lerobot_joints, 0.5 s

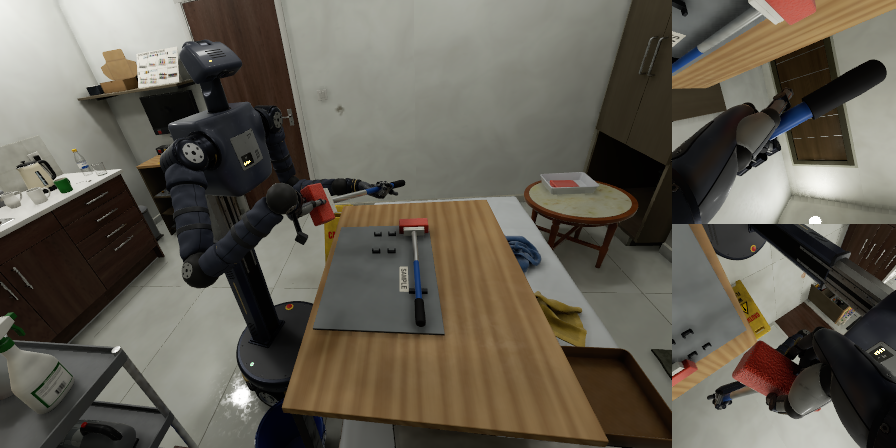R joints 26 37 -10 113 107 -103 -163, 422 -136 1159, 31 91 -28, -84 12 -53, 28, tips 15 16 124, 15 75 126, 6 43 75, -10 41 66, -21 40 59. L joints -4 13 -14 109 128 20 84, 577 228 1093, 78 24 58, -63 32 71, 0, tips 64 -97 78, 22 -39 61, 6 -39 53, -12 -37 47, -28 -40 60. Torso joints 838. Base. Camera 839 -858 1583, -38 77 -51, 92 36 -14
{"right_j1.pos": 26.4, "right_j2.pos": 37.1, "right_j3.pos": -10.1, "right_j4.pos": 112.5, "right_j5.pos": 107.4, "right_j6.pos": -102.8, "right_j7.pos": -162.6, "right_grip.pos": 29, "right_thumb_x.pos": 15.0, "right_thumb_y.pos": 16.1, "right_thumb_z.pos": 124.5, "right_index_x.pos": 15.3, "right_index_y.pos": 75.1, "right_index_z.pos": 125.7, "right_middle_x.pos": 6.3, "right_middle_y.pos": 43.5, "right_middle_z.pos": 74.6, "right_ring_x.pos": -9.8, "right_ring_y.pos": 40.7, "right_ring_z.pos": 65.8, "right_little_x.pos": -21.1, "right_little_y.pos": 39.6, "right_little_z.pos": 59.4, "left_j1.pos": -4.1, "left_j2.pos": 12.6, "left_j3.pos": -14.5, "left_j4.pos": 109.4, "left_j5.pos": 128.1, "left_j6.pos": 20.2, "left_j7.pos": 84.5, "left_grip.pos": 0, "left_thumb_x.pos": 64.0, "left_thumb_y.pos": -97.1, "left_thumb_z.pos": 78.5, "left_index_x.pos": 22.4, "left_index_y.pos": -38.8, "left_index_z.pos": 61.1, "left_middle_x.pos": 5.8, "left_middle_y.pos": -38.7, "left_middle_z.pos": 52.8, "left_ring_x.pos": -12.1, "left_ring_y.pos": -37.3, "left_ring_z.pos": 47.0, "left_little_x.pos": -28.1, "left_little_y.pos": -40.3, "left_little_z.pos": 60.4, "t1.pos": 837.8, "forward.pos": 0.0, "left.pos": 0.0, "turn_left.pos": 0.0}

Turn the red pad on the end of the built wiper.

{"right_j1.pos": 22.8, "right_j2.pos": 35.1, "right_j3.pos": -8.5, "right_j4.pos": 105.0, "right_j5.pos": 119.7, "right_j6.pos": -99.1, "right_j7.pos": -144.6, "right_grip.pos": 10, "right_thumb_x.pos": 17.7, "right_thumb_y.pos": 47.3, "right_thumb_z.pos": 116.5, "right_index_x.pos": 19.4, "right_index_y.pos": 42.8, "right_index_z.pos": 115.9, "right_middle_x.pos": 6.3, "right_middle_y.pos": 43.4, "right_middle_z.pos": 71.5, "right_ring_x.pos": -9.9, "right_ring_y.pos": 40.7, "right_ring_z.pos": 62.8, "right_little_x.pos": -21.1, "right_little_y.pos": 39.6, "right_little_z.pos": 56.4, "left_j1.pos": -4.0, "left_j2.pos": 12.8, "left_j3.pos": -14.9, "left_j4.pos": 109.8, "left_j5.pos": 129.1, "left_j6.pos": 21.1, "left_j7.pos": 84.4, "left_grip.pos": 0, "left_thumb_x.pos": 64.4, "left_thumb_y.pos": -96.0, "left_thumb_z.pos": 79.8, "left_index_x.pos": 22.4, "left_index_y.pos": -40.8, "left_index_z.pos": 57.5, "left_middle_x.pos": 5.1, "left_middle_y.pos": -43.5, "left_middle_z.pos": 52.8, "left_ring_x.pos": -12.6, "left_ring_y.pos": -40.6, "left_ring_z.pos": 46.0, "left_little_x.pos": -28.2, "left_little_y.pos": -41.5, "left_little_z.pos": 57.5, "t1.pos": 837.9, "forward.pos": 0.2, "left.pos": 0.0, "turn_left.pos": 0.0}
